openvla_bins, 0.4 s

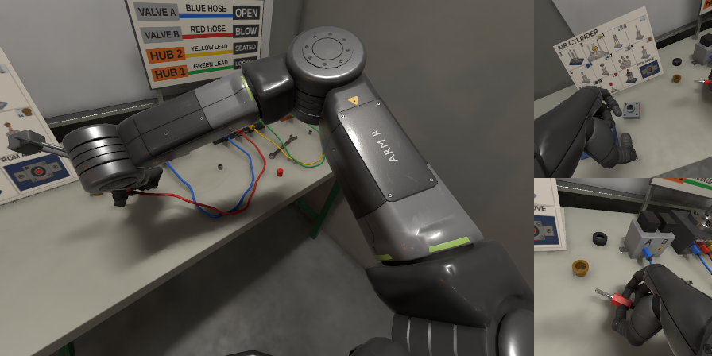R -303 39 460, -40 70 59, -4 -66 75, 4, tips 18 33 106, 18 59 108, 7 45 63, -10 43 56, -22 41 51. L -445 91 122, 13 54 83, 67 57 -48, 17, tips 17 -25 106, 17 -70 108, 7 -43 74, -10 -40 66, -22 -39 60. Base. Head -33 36. Camera 432, 10 -71 -70

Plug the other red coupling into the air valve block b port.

142 99 154 105 159 167 0 128 128 128 128 128 128 128 128 128 128 128 128 128 128 128 128 128 128 128 128 128 46 128 128 128 128 128 128 128 128 128 128 128 128 128 128 128 128 128 128 128 128
